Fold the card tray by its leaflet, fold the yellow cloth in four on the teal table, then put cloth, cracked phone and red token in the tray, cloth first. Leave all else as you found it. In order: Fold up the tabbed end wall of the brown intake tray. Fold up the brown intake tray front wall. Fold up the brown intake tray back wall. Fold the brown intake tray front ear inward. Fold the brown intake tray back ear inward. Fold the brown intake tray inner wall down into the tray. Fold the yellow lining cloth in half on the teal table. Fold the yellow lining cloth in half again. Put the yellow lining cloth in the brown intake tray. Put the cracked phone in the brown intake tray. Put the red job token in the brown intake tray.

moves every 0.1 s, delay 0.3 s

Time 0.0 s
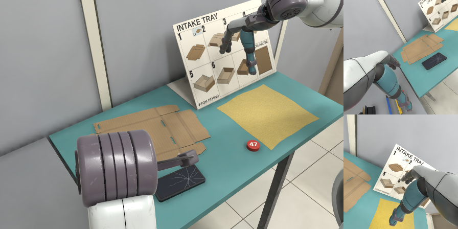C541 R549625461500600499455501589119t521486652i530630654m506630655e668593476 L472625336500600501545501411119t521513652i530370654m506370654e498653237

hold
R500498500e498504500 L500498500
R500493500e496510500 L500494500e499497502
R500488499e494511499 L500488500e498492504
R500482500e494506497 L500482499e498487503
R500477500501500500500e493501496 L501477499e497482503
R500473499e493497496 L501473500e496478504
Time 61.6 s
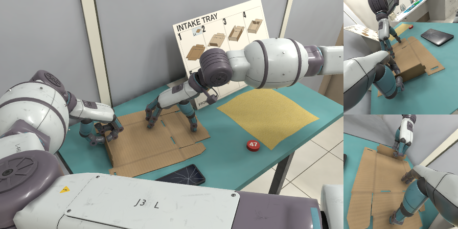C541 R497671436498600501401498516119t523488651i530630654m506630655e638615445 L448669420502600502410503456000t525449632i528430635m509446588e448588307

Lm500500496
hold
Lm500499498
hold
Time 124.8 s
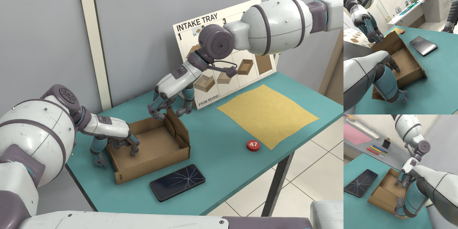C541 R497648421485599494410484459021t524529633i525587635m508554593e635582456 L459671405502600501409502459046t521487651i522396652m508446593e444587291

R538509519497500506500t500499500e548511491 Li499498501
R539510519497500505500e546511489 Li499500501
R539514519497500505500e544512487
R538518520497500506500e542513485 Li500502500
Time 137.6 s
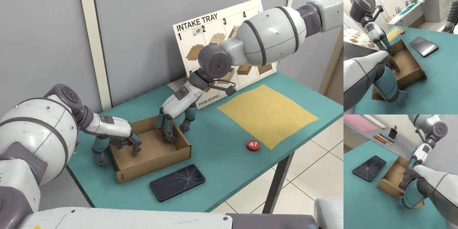C541 R500668422495600497410494457012t522542652i531575654m506575653e630577457 L461671406502600501409502459046t520487651i521397652m508446593e444586291

Li500506500
Ri499482493m500495499 Li500504500
Rt503523491i500481492m500493498 Li500503500
hold
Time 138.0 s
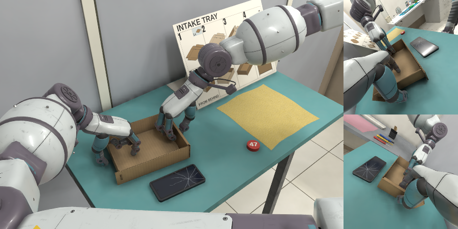C541 R500667422495600497410494457007t522545651i531572654m506573652e630577457 L460670406503600501409503459045t520487651i522399653m508446593e444586291

Li500502500
Li500501500
hold
Li500501500
R499498500 Li500500501
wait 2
Li500500501
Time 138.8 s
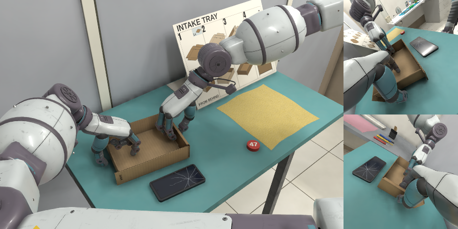C541 R500667422495600497410494457004t522546651i530570654m506570653e630577457 L460671406502600501409503459045t520487651i521399652m508446593e444586291

Li500499500
R500500501
R500504501 Li500498500
R500506501e498499500
R500506501t503524491m500493497e498499500
R500504501
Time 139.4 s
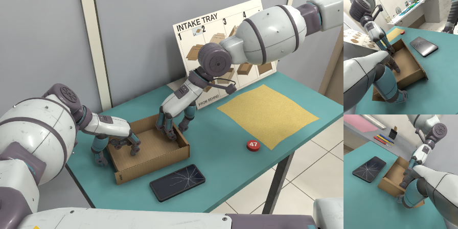C541 R500667422495600497410494457004t522546651i530570654m506571653e630576457 L460671406502600501409503459045t519487651i521399652m508446593e444586291

R500505500
R500506501 Li501498501
hold
hold
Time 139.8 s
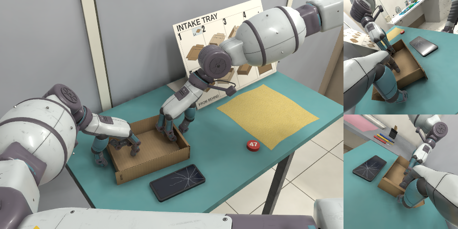C541 R500669422495600497410494457003t522546652i530570654m506570653e629577457 L460671405502600501409502458046t519487651i521398652m508446593e444586291

hold
R500503501t502513496i499490497m500496499
R500501501t500501500i500499500m500499500
R500500501t500499500i500501500m500501500
R500500501 Li500497501
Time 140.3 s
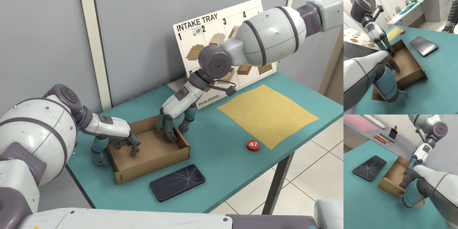C541 R500669422495600497410494457003t522546652i530570654m506570653e629577457 L460671405502600501409502458046t519487651i522398653m508446593e444586291

Rt500500499i500500499m500501499
Rt500499499i500500499m500501499
Rt500495500i500504500m500505500
R499498500501500499500t500492501i500508500m500508501
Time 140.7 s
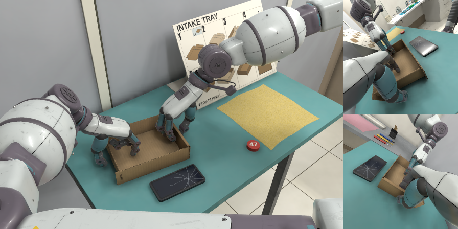C541 R500668422495600497410494457008t521544652i530572654m506572653e630577457 L460671405502600501409502458046t519487651i522398653m508446593e444586291

R498490500502500497500i500508500
R497482499502500496500t500496501i500505500
R498478500501500497500i500501501m500501501
R501479502e501484502
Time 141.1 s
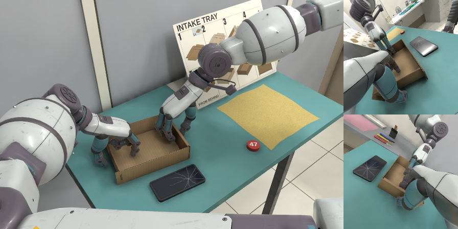C541 R500667422496600498410496457020t521538652i530578654m506579653e629576457 L460671405502600501409502458046t519487651i522398653m508446593e444586291

R506482504500500499500e506486502
R508486505
R508497505
R506507505
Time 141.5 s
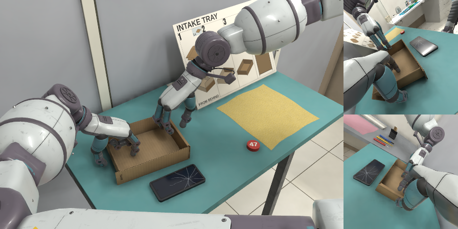C541 R500658422499600500410499457025t521536653i530581655m505581655e628570457 L460671405502600501409502458046t519487651i522397653m508446593e444586291

R503513503 Li499496500
R500514501
R500511500
R501510501
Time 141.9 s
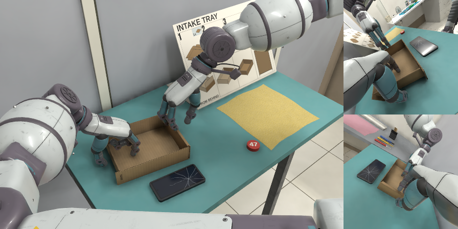C541 R504658424500600500410500457025t521536653i530580655m506581654e632568458 L460671405502600501409502458046t519487651i521398653m508446593e444586291

Rm500503503
Rm500504503 Li501497500
hold
Ri500501499m500505504
R502507501m500506504 L500507500498500503500
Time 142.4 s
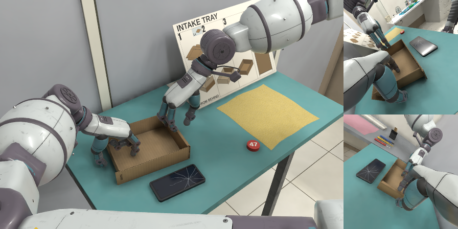C541 R503658424498600500410498457023t521536653i530580655m506578652e632570458 L460671405502600501409502458046t519487651i521397653m508446593e444586291

R502498501m500506505 L501506501497500506500
R501486501 L502504502495501509500
R499473500i500500501m500505503e501483501 L502504501496501508500
R499466501m500499499e502479501 L499506501
R499477500m500497497 L493507508
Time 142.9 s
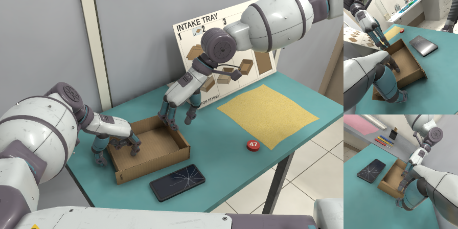C541 R504657424499600500410499457026t521536653i530581654m506583656e633569458 L460670405498600499409498458046t520487651i522397652m508446593e444585291

L487507517
R499502502m500498499 L483508523
L483507523i498500500e506500526
L489507514
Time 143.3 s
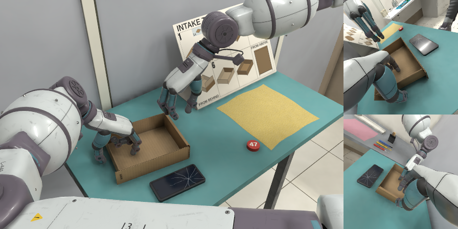C541 R504646423500600500410500457026t521536653i530581655m506582655e634563458 L459670407494600498409494459047t520487651i523395652m508446593e444584294

L495507505i498502500
L497507500499499503500i498502501
hold
Li499503501
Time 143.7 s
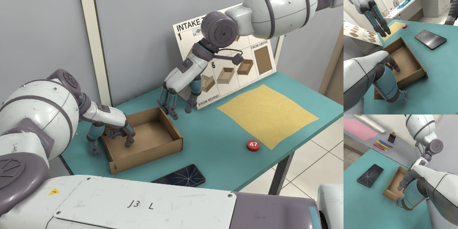C541 R504647424500600500410500457025t521536653i530581655m506581655e634563458 L454670415495600497409494460047t519487651i522394652m508446593e446584303

Li499504500
R499503501 Li499504500
R499504501 Li499504500
Li499504500
Li500504500
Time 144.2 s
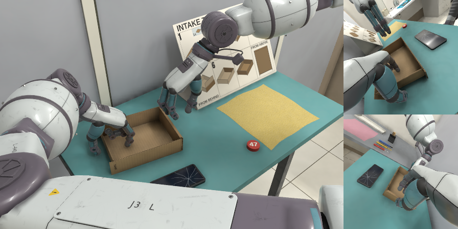C541 R504646424500600500410500457025t521536653i530581655m506581655e634563458 L454670415494600497409494459047t519487651i521395653m508446593e446584303

Li500504500
R499501501
R502501503500502500500 L498504499i500504500
R517502510499508500500 L497489499i500504501
R534502518499515499500e540493501 L497470499
R544501522499518500500e550491499 L502455501500498501500i501500500
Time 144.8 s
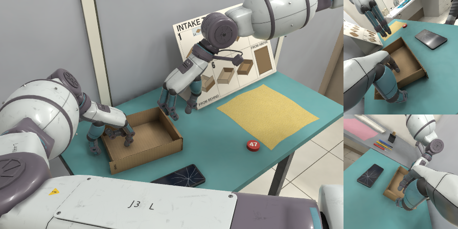C541 R504647424500600500410500457025t521536653i530581655m506581655e634564458 L454670415494600497409494459046t520487651i521396652m508446593e446584303

R546500522498518500500e553493497 L509455502500495501500i500498499
R546502522498518500500e552498494 L521471506499490500500
R544503522498519499500e551501492 L531490510499485498500i500498500
R543503523498519499500e550500490 L537499513499482498500
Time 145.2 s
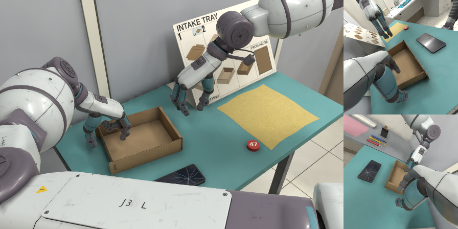C541 R513648429501600499404500471025t521536653i530581655m506581655e648561458 L453662415493600497409492459044t520487651i521400653m508446593e444579301

R544503523499518499500 L539501513500481498500
R544502523499518500500 L540499513500481498500e499491500
R545502522499519500500 L540500512500481498500e500489502
R545502522499519500500 L540499513501481499500e500488505
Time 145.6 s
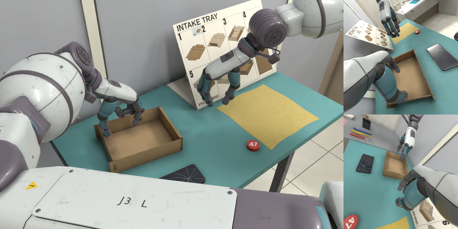C541 R532648439500600496400500498025t521536653i530581655m506581655e670561454 L463652417494600495418492444046t520487651i521398652m508446593e443574298

R544502523499518500500 L539501513501481498500e501489507
R544503522498518500500 L539501513501481498500
R544502523499519500500 L539499513501481499500
R545503522499519500500 L540500512501481499500
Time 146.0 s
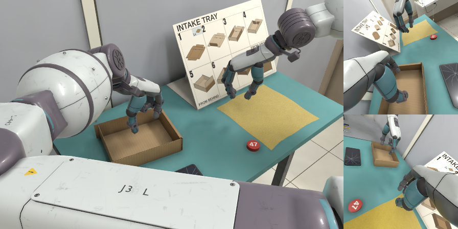C541 R554649449498600495404500529025t521536653i530581655m506581655e691562447 L483651423498600492439493421046t520487651i521397653m508446593e443569300

R544501523499519500500 L539500512501481499500
R545502522499518500500 L539500512501482499500e506496521
R544503522499518500500 L539501512501482499500e507502522
R544505522499519501500 L540500512501481499500e509510523
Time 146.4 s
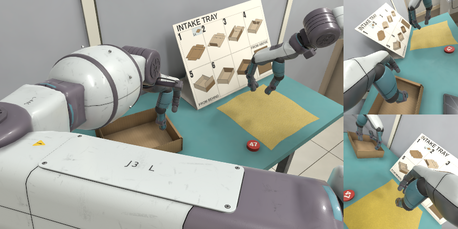C541 R572650459496600493416500555025t521536653i530581655m506581655e708563437 L499651428502600493464494407046t520487651i521397653m508446593e444564306

R541510521499518501500 L540499512501481499500e511514525
R529528514500512500500 L540500512501481499500e513516528
R514542507500505499500 L540501512502481499500e516518531
R504532503 L539501513502481500500e518517533
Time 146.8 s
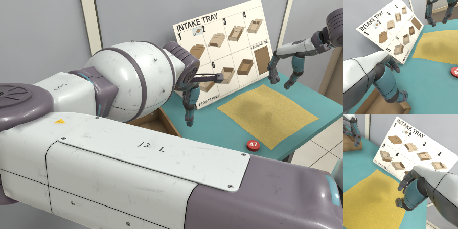C541 R591651468492599493434500576025t521536653i530581655m506581655e721563426 L516651432506600495490496401046t520487651i521397653m508446593e448565315

L539501513501481500500e522515537
L540501511501481500500e525515539
L541500510501481500500e529516540
R500500499 L541503511501481500500e532517540
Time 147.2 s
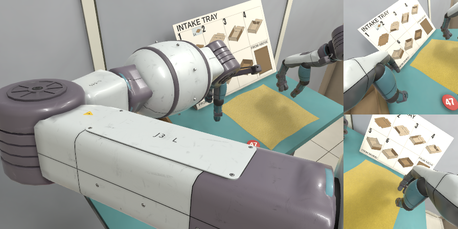C541 R600663472492599493443501582025t521536653i530581655m506581655e722564425 L532650436509600499515498401046t520487651i521397653m508446593e454571327

L538508511501482501500e534517539
L527526508500487501500e529523528
L515540504500492501500e520527515
L506531501
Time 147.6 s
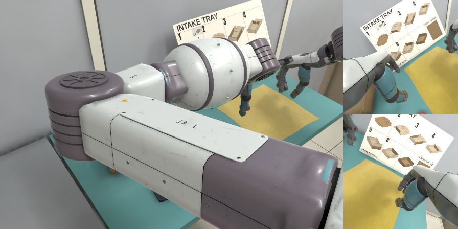C541 R600663472492599494443501582025t521536653i530581655m506581655e722564425 L551650441510599504545499411046t520487651i521397653m508446593e466578343

hold
hold
hold
hold
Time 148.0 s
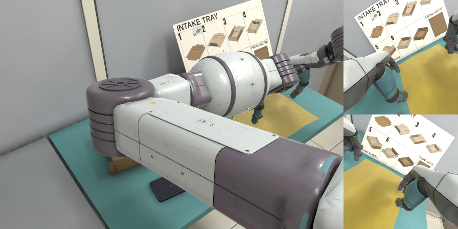C541 R600664472492599493443501582025t521536653i530581655m506581655e722564425 L559662444509599505556499417046t520487651i521397653m508446593e475588351

L500501500
R500499500 L500501500
R501499499
R501499499 L501500500
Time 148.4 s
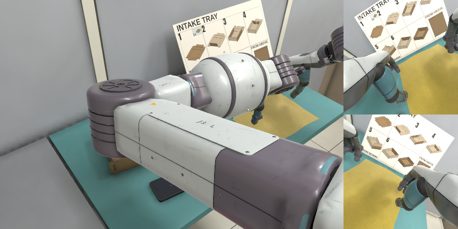C541 R600663472492599494443501582025t521536653i530581655m506581655e722564425 L559662444509599506556500417046t520487651i521397653m508446593e475587351

hold
hold
hold
Li500498500
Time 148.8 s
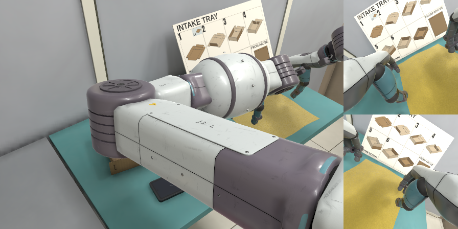C541 R600663472492599494443501582025t521536653i530581655m506581655e722564425 L559663444509599506556500417046t520487651i521397653m508446593e475588351

Lt501506502i500492502
Lt501515502i500487502
Lt502518502i500479500
Lt502516500i501482499
Lt501513498
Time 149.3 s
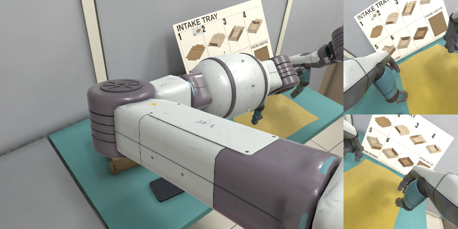C541 R600663472492599494443501582025t521536653i530581655m506581655e722564425 L559663444509599506556500417049t520489652i521394653m508446593e475588351

Lt500507498i500496499
hold
hold
hold
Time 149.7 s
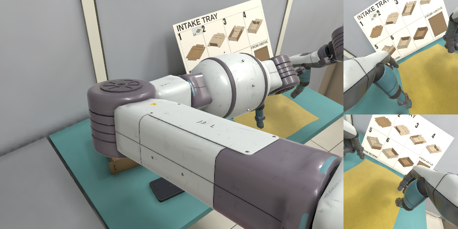C541 R600663472492599494443501582025t521536653i530581655m506581655e723564425 L559663444509599506556500417081t522510653i522371653m508446593e475588351

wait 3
Rt500494502i499508502m500495496
Rt500478503i497525503m501480480
Rt500464502i494535501m502473457
Rt500462498i493534497m502480452
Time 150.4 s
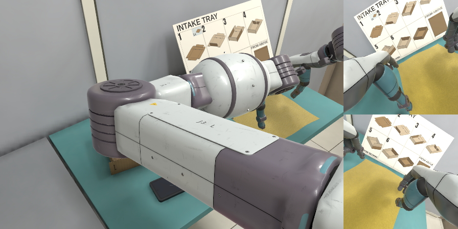C541 R600663472492599494443501582025t521535653i530581655m506581655e722564425 L559663444509599506556500417085t521514652i521370653m508446593e475588351

Rt500471495i494524494m501496464
Ri497513496m501501481
Rm500501492
Rm500499496
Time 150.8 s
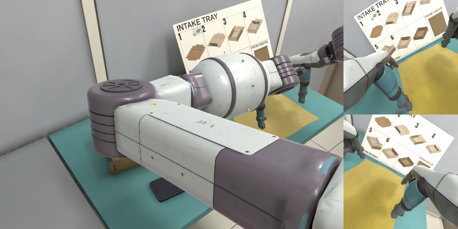C541 R600663472492599494443501582070t521497655i523621656m508553606e722564425 L559663444509599506556500417085t521514652i521370653m508446593e475588351

hold
hold
hold
hold
hold
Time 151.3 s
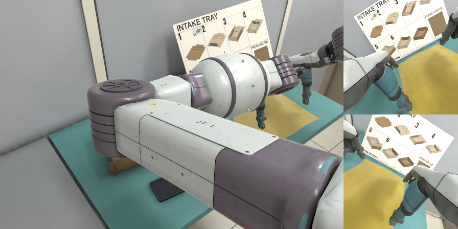C541 R600663472492599494443501582085t521486651i521629653m508554593e723564425 L559663444509599506556500417085t521514652i521370653m508446593e475588351

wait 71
R500502500500501500500t500505501i500499500 L500501501t500495501i500501500
R500503500t500510502i500496501 L501503501t500490501i500504501
R500504500t500513502i500493502 L502504501t500488501i500507502
R500504501t500513501i500491502 L502504501t500488501i500509502
R500504501t500512500i500490501 L502504500t500489500i500510501
R500504500t500510500i500490500 L502504500t500489500i500511500
R499504500t500510500i500490500 L501503500500501500500t500493500i500510500
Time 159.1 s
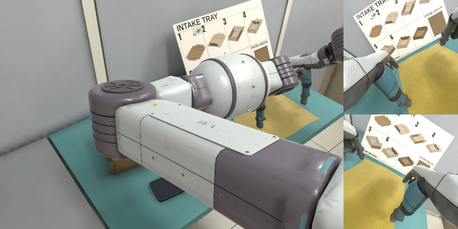C541 R600664472492599494444501583077t521493653i521627653m508554593e722564425 L559663444509599506556500417077t522506653i521373653m508446593e476588351

R500504500t500506500i500490500 L501503501t500493500i500510500
R500504500t500504500i500490500 L501503501t500499500i500503500
R500505500500501500500t500502500i500497500 L502504501t500492500i500505500m500500498
R500505500i500497500 L502504501t499500500i500500499m500500499
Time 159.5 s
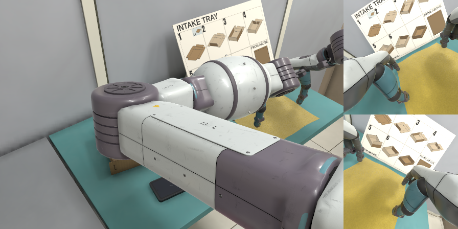C541 R600666472492599494444501583054t521509653i522612655m508554593e721564426 L560665444509599506556500417054t522491653i521388655m508446593e477589352

R500504500t500502500i500498500 L501504501t500498500i500503500
R500504500t501509499i501490499m500500497 L501503501t500496500i500505500
R500504500t500500499i500499500m500501500 L501503500t501484499i501515500m500500497
R500505500t500498500m500500501 L502503500t499500500i500501500m500500501
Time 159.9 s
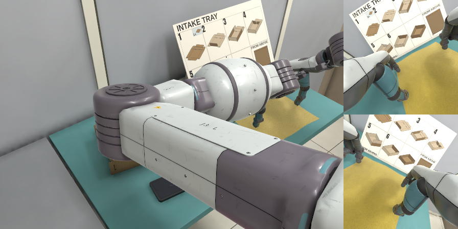C541 R600668472492599494445501583046t521513653i522604655m508554593e721565426 L561667445509599505556500417045t522486653i522395655m508446592e477590352

R500506500 L502504501t500505500
R500509500 L502505501e502499502
R500511501 L501506501500501500500t500504500i500498500
R500508500 L501508500
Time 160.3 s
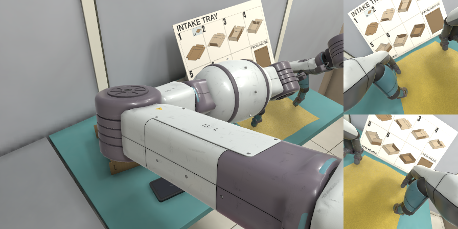C541 R600670472492599494445501583042t522515653i522601655m508554592e720565427 L561668445509599506556500417032t522477653i522404655m508446591e478591352

L501511500
Ri500501500 L500508500
L500508500
hold
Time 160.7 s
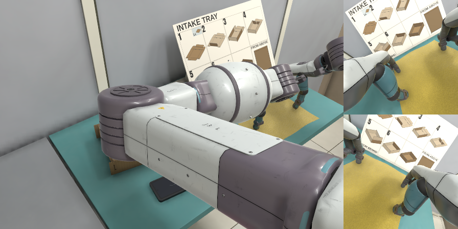C541 R599672472492599494445500583044t521513653i522601655m508554593e719566428 L562670445509599506555500416044t521486653i522397655m508446593e479592353

Li500501500
Ri500501499
L500507501
L500506501
Lt501501500
R501506501t501499500
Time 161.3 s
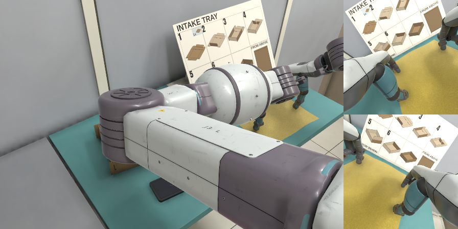C541 R599672472492599494445501583044t521514653i521602655m508554593e719566428 L562670445509599506555500416044t521486653i521397654m508446593e479593353

Ri500500501
hold
Rt501499500i500500501
hold
R500505501499500499500
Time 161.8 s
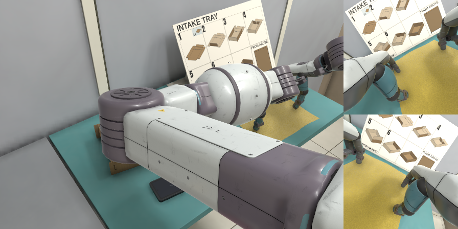C541 R599672472492599493445501583044t521514653i521603654m508554593e719566428 L562670445509599506555501416045t521486653i521398654m508446593e479593353

hold
hold
Rt499500500 Lt501500501
hold
